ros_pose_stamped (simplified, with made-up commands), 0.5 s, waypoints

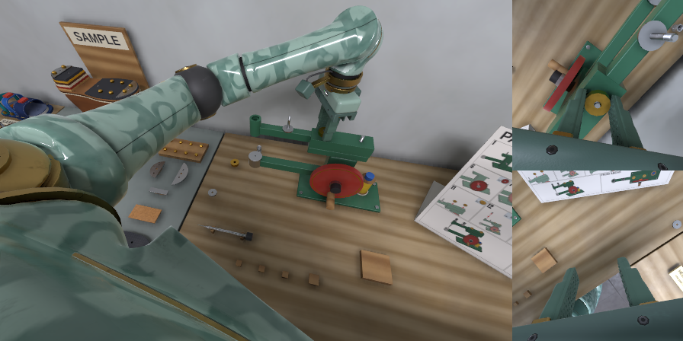R 428 -336 323, 20 1 -98, 0 -100 -1, 49. L 543 151 235, 0 1 -100, 69 72 0, 29. Base. Head 36 52. Camera 115 45 602, 50 36 -79, 59 -81 0
right_pose: {position: {x: 0.4284, y: -0.3362, z: 0.3233}, orientation: {x: -0.995, y: 0.002, z: -0.103, w: 0.006}}
right_gripper: {position: 0.0486}
left_pose: {position: {x: 0.5434, y: 0.1511, z: 0.2352}, orientation: {x: -0.371, y: -0.929, z: -0.002, w: 0.003}}
left_gripper: {position: 0.0286}
base: {forward: 0.0000, left: 0.0000, turn_left: 0.000}
head: {pan: 0.631, tilt: 0.909}

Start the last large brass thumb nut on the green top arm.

right_pose: {position: {x: 0.4284, y: -0.3368, z: 0.3231}, orientation: {x: -0.995, y: 0.002, z: -0.103, w: 0.006}}
left_pose: {position: {x: 0.5431, y: 0.1495, z: 0.2522}, orientation: {x: -0.378, y: -0.926, z: -0.002, w: 0.002}}
left_gripper: {position: 0.0380}
